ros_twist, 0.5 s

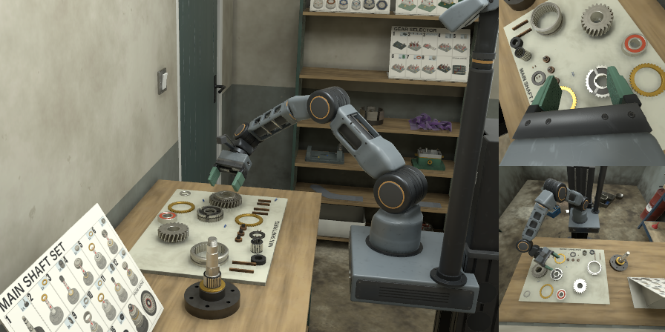R 577 -150 132, 27 74 -62, 94 -35 0, 76. Base. Camera 269 1510 793, 13 -93 -34, -99 -15 2

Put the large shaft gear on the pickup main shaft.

twist: {linear: {x: 0.033, y: -0.213, z: -0.068}, angular: {x: -0.01, y: -0.01, z: -0.15}}
gripper: {position: 0.076}
cmd_vel: {linear: {x: 0.000, y: 0.000}, angular: {z: 0.000}}
